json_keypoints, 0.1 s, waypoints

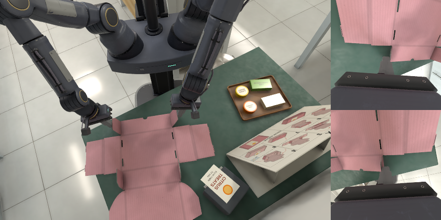R 416 -237 72, 0 25 -97, 2 -97 -25, 0. L 412 61 71, 0 -26 -97, 2 -97 26, 0. Base. Camera 835 21 886, -48 -2 -87, 11 99 -8
{"right": {"points": [416.4, -266.9, 187.7, 415.9, -227.1, 74.1, 416.2, -246.4, 69.0]}, "left": {"points": [411.2, 92.1, 187.3, 411.7, 51.5, 73.9, 411.4, 70.9, 68.8]}, "base": [0.0, 0.0, 0.000]}

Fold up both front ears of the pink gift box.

{"right": {"points": [416.6, -235.2, 194.1, 415.9, -202.7, 78.1, 416.2, -222.3, 74.4]}, "left": {"points": [411.9, 59.7, 194.1, 412.1, 27.1, 78.2, 411.8, 46.8, 74.4]}, "base": [0.0, 0.1, 0.000]}
